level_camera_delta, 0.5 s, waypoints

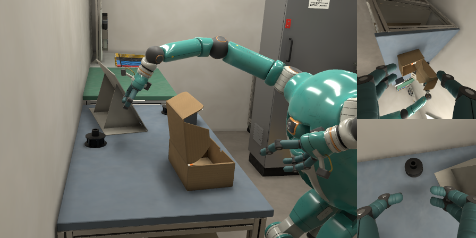R -193 407 1383, -48 88 -3, -8 -1 100, 49, tips 0 -33 130, 12 32 131, -12 32 131. L 273 373 857, -63 57 53, -78 -50 -39, 82, tips 0 51 146, 12 -48 147, -12 -49 147. Base. Camera 566, 1 31 95, 100 -5 0

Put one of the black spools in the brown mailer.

R500500500500500500501t500500500i500500500m500501500 L499500500500500500499t500500500i500500500m500500500 B526430579
